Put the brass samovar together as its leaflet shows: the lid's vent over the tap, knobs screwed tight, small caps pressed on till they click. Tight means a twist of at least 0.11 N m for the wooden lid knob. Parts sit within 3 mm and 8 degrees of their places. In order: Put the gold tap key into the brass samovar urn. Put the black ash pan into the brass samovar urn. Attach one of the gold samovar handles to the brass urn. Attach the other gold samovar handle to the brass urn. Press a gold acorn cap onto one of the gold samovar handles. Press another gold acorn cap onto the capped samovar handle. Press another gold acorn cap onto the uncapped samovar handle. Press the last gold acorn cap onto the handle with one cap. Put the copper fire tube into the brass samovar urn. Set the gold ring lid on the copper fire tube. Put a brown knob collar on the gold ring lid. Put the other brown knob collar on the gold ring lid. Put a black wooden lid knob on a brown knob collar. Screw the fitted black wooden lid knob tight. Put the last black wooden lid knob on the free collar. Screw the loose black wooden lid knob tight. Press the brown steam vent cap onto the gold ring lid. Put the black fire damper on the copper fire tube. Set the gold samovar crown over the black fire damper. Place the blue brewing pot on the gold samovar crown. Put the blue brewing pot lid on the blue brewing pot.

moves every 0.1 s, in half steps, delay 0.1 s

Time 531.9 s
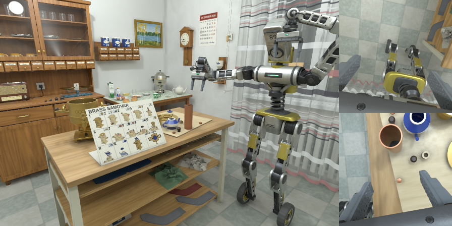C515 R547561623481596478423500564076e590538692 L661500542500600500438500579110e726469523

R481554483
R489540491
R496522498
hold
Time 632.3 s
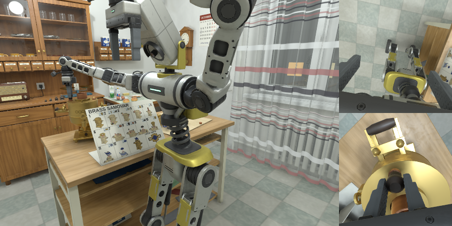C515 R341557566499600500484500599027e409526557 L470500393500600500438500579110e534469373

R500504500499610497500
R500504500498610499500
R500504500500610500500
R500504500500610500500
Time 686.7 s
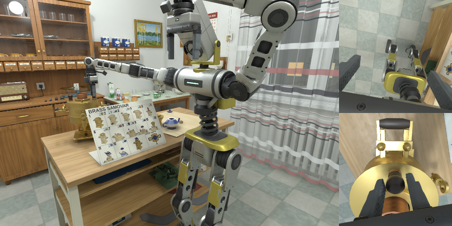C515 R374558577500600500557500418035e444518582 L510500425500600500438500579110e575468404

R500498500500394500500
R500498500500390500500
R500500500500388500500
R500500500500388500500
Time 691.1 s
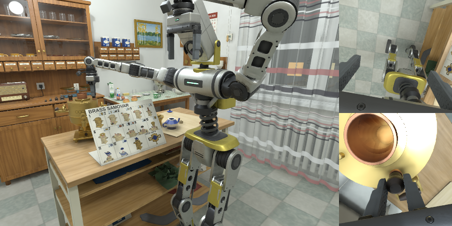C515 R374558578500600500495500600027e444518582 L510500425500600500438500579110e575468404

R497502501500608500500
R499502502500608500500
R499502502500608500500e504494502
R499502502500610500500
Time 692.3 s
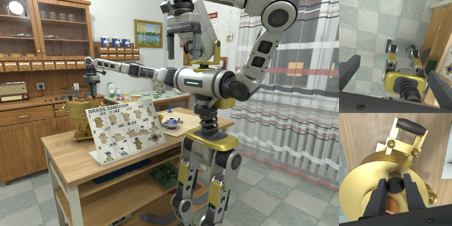C515 R374558578500600500574500433027e444518581 L510500424500600500438500579110e575468404

hold
hold
R499502502500500500510
R499502502500500500508
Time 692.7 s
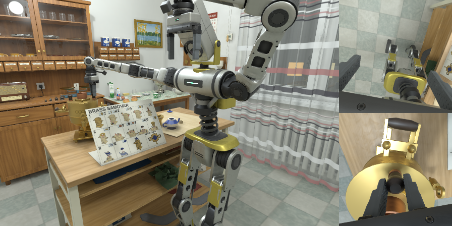C515 R374558578500600500567500425027e444518581 L510500424500600500438500579110e575468404

R498500499500492500500
R499498497500456500500e503492499
R499498497500416500500
R500498500500396500500
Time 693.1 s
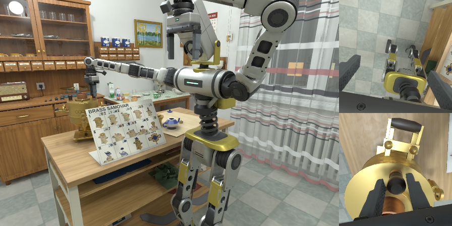C515 R373558578500600500575500434035e444518581 L510500425500600500438500579110e575468404

R501500503500392500500
R502500501500392500500
R500500500500392500500
R498500499500392500500
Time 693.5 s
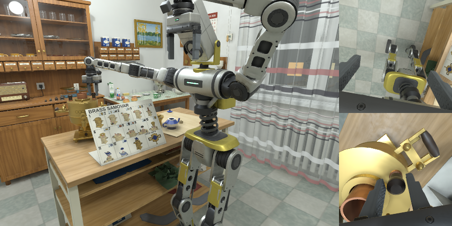C515 R373558579500600500600500505035e444518581 L510500425500600500438500579110e575468404

R498500499500392500500e503494499
R500500500500392500500
R500498500500392500500
R500500500500392500500
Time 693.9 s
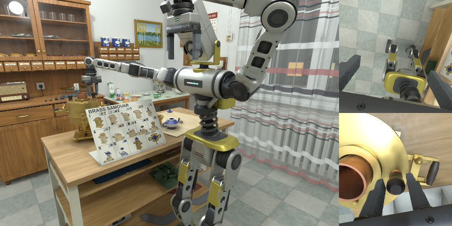C515 R373558578500600500567500575035e444517581 L510500425500600500438500579110e575468404

R500502500500392500500
R502500501500394500500
R500500500500392500500
R500500500500392500500e500494500
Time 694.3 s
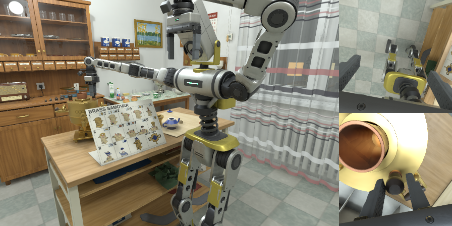C515 R373558578500600500495500600035e444518581 L510500425500600500438500579110e575468404

R500500500500392500500
R500500500500392500500
R500502500502392501500
R500500500500392500500
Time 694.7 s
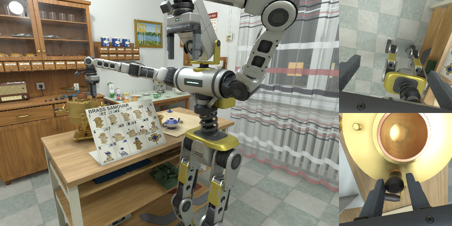C515 R373558578500600500425500566035e444517581 L510500425500600500438500579110e575468403

R500500500500392500500
R500500500500392500500
R500500500500392500500e504494500
R500500500500392500500
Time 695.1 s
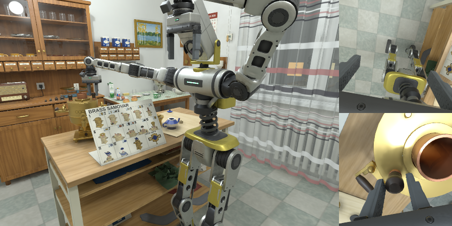C515 R373558578501600500401501484035e444517581 L510500425500600500438500579110e575468403

R500498500499392502500
R500500500500392500500
R500500500500400500481
R500500500500436500500
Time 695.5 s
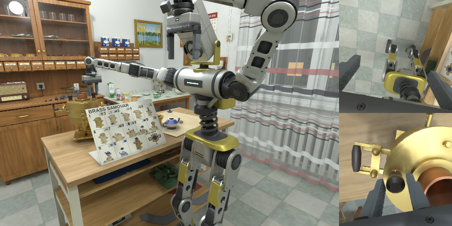C515 R373558578500600500441500419035e444518581 L510500425500600500438500579110e575468404

hold
hold
R500500500500508500500
R500500500500544500500
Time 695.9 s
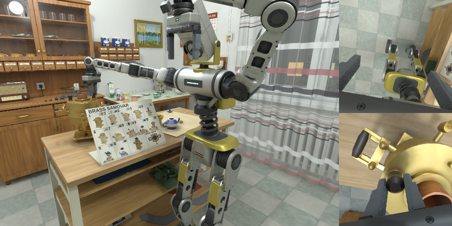C515 R373558578500600500457500410027e444518581 L510500425500600500438500579110e575468404

R500502500500584500500
R500502500500604500500
R500502500500608500500e499494502
R500502500500608500500
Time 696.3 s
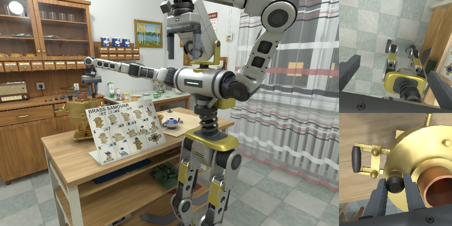C515 R373558578500600500419500441027e444518581 L510500425500600500438500579110e575468404

R500502500500608500500
R500502500500608500500
R498502499500608500500
R498502499500608500500
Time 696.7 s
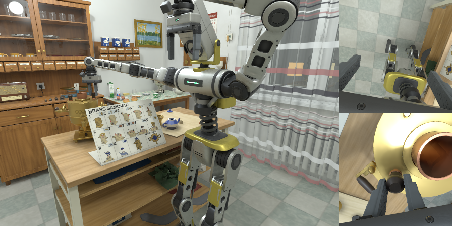C515 R374558578500600500401500516027e444518582 L510500425500600500438500579110e575467403

R498502499500608500500
R498502499500610500500e498494499
R497502501500610500500
R497502501500608500500
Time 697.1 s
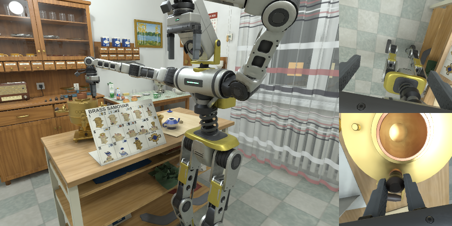C515 R374558578500600500442500581027e444518582 L510500425500600500438500579110e575467403

R497502501500608500500
R497502501500608500500
R497502501500608500500
R497502501500608500500
